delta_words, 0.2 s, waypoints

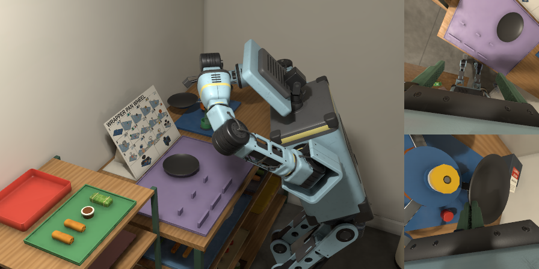R 100 1259 2388, -3 76 65, -6 -65 75, 4. L 29 927 1603, 0 100 0, 10 0 99, 110. Base. Camera 2193, 0 54 84, 100 0 0

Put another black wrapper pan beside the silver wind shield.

R right 0 tipaway 0 open 13 L right 0 B500500500
